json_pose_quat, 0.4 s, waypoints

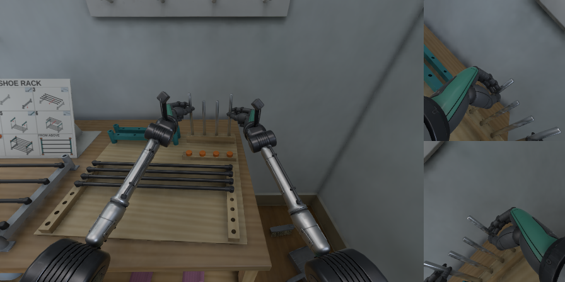R 780 -76 150, 69 70 -18, 71 -70 -1, 6, tips 15 36 124, 24 57 126, 6 57 125, -10 40 59, -21 40 54. L 787 87 169, 70 -69 -17, -70 -71 0, 6, tips 15 -36 124, 23 -58 125, 6 -58 125, -9 -40 60, -21 -40 54. Base. Head 0 27. Camera 167 0 472, 80 0 -60, 0 -100 0
{"right": {"position": [0.780, -0.076, 0.150], "rotation": [0.251, -0.709, -0.293, -0.591], "gripper": 0.006, "thumb": [0.015, 0.036, 0.124], "index": [0.024, 0.057, 0.126], "middle": [0.006, 0.057, 0.125], "ring": [-0.010, 0.040, 0.059], "little": [-0.021, 0.040, 0.054]}, "left": {"position": [0.787, 0.087, 0.169], "rotation": [0.243, 0.709, -0.291, 0.595], "gripper": 0.006, "thumb": [0.015, -0.036, 0.124], "index": [0.023, -0.058, 0.125], "middle": [0.006, -0.058, 0.125], "ring": [-0.009, -0.040, 0.060], "little": [-0.021, -0.040, 0.054]}, "base": [0.000, 0.000, 0.000], "head": [0.001, 0.471]}

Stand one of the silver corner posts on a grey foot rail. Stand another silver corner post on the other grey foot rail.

{"right": {"position": [0.765, -0.073, 0.193], "rotation": [0.251, -0.708, -0.294, -0.591], "gripper": 0.000, "thumb": [0.017, 0.053, 0.118], "index": [0.022, 0.048, 0.123], "middle": [0.005, 0.048, 0.122], "ring": [-0.010, 0.042, 0.057], "little": [-0.021, 0.041, 0.052]}, "left": {"position": [0.771, 0.105, 0.212], "gripper": 0.000, "thumb": [0.017, -0.053, 0.118], "index": [0.022, -0.050, 0.122], "middle": [0.005, -0.049, 0.121], "ring": [-0.009, -0.041, 0.057], "little": [-0.021, -0.040, 0.052]}}
